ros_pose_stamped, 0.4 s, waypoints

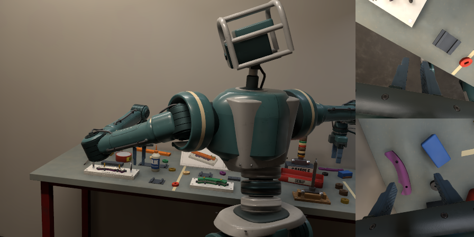R 243 -747 876, 0 0 -100, -80 60 -1, 69. L 445 206 902, 0 -1 -100, -35 -94 1, 22. Base. Camera -844 733 1388, 86 -47 -21, -47 -88 5
right_pose: {position: {x: 0.2431, y: -0.7472, z: 0.8756}, orientation: {x: -0.450, y: 0.893, z: -0.003, w: 0.001}}
right_gripper: {position: 0.0686}
left_pose: {position: {x: 0.4446, y: 0.2063, z: 0.9023}, orientation: {x: 0.984, y: -0.177, z: 0.001, w: 0.004}}
left_gripper: {position: 0.0225}
base: {forward: 0.0000, left: 0.0000, turn_left: 0.000}

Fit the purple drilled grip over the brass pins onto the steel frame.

right_pose: {position: {x: 0.2566, y: -0.7594, z: 0.8126}, orientation: {x: -0.445, y: 0.896, z: -0.001, w: 0.000}}
left_pose: {position: {x: 0.4447, y: 0.2064, z: 0.9022}, orientation: {x: 0.984, y: -0.177, z: 0.001, w: 0.004}}
base: {forward: 0.0002, left: 0.0002, turn_left: 0.000}
